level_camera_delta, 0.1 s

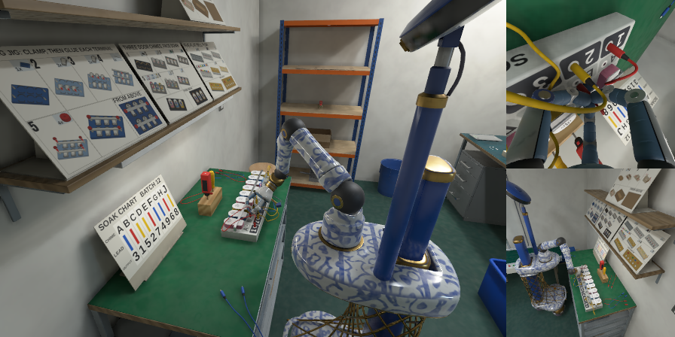R -17 762 1086, -63 63 -45, -49 -78 -39, 1, tips 0 -8 130, 8 3 133, -8 3 133. Base. Camera 837, 0 43 90, 100 0 0

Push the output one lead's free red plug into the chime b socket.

R501503501505500493499t500501499i488495492m511496492 B500500500
